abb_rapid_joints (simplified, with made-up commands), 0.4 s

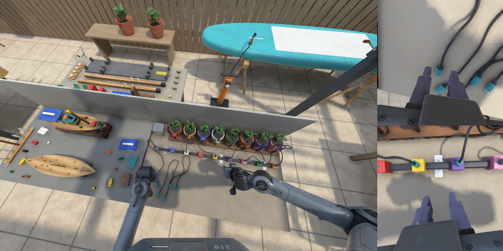R joints 11 61 -66 122 -24 -59 99, 297 -241 143, 34 0 -94, 0 -100 0, 30. L joints -28 2 -7 107 6 -87 2, 230 218 69, -13 0 -99, 0 -100 0, 30. Torso joints 625. Base. Head 0 66. Camera 220 0 955, 41 0 -91, 0 -100 0
T_ROB_R: MoveAbsJ [11.5,60.6,-66.1,121.5,-24.2,-59.1,99.5], v10, fine, tool0;
T_ROB_R: g_MoveTo 29.8;
T_ROB_L: MoveAbsJ [-27.6,2.3,-7.1,107.1,6.0,-87.1,1.5], v10, fine, tool0;
T_ROB_L: g_MoveTo 29.8;
Set_torso [625.0];
Set_base [0.0,0.0,0.0];
Set_head [0.0,65.9];

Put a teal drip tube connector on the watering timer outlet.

T_ROB_R: MoveAbsJ [11.5,60.6,-66.1,121.5,-24.2,-59.0,99.5], v10, fine, tool0;
T_ROB_L: MoveAbsJ [-25.9,2.0,-6.9,104.7,6.0,-89.6,1.6], v30, fine, tool0;
Set_base [-0.1,0.0,0.0];
